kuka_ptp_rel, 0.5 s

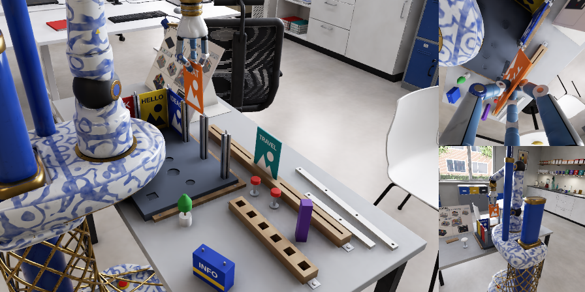R joints -39 -5 -24 122 -6 64 18, 361 63 307, -1 -6 -100, 100 0 -1, 0, tips 0 -10 145, 5 4 145, -5 4 146. Torso joints 575. Base. Camera -171 -903 735, 46 71 -54, 84 -53 2

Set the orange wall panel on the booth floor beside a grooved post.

PTP_REL {A1 0.79, A2 0.98, A3 -1.15, A4 1.66, A5 1.93, A6 -2.86, A7 -2.70}
GRIP(24.0)
